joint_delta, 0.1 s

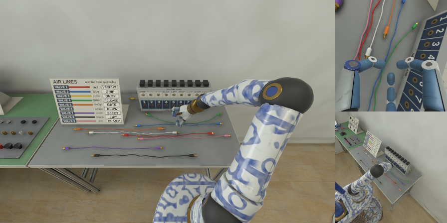R joints 38 39 45 115 5 19 -5, 548 92 946, 29 44 -85, 96 -13 26, 27, tips 0 -22 133, 18 11 133, -18 10 133. Torso joints 572. Base. Head 0 48. Camera 19 151 1595, 67 0 -74, 0 -100 0

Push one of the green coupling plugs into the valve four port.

R397516469460500489539499t500500500i500500500m500500500 B500500500 E500500
